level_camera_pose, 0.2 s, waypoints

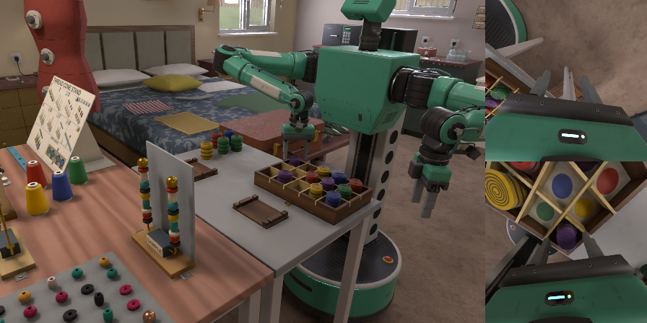R 214 512 1217, 0 100 0, -100 0 -5, 65. L 458 441 761, 0 100 0, -12 0 -99, 63. Base. Camera 591, 1 41 91, 100 -4 0
R554628554500600500400500495065 L614610440500600500488500401063 B500500500

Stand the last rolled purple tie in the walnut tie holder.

R554631554500600500400500495065
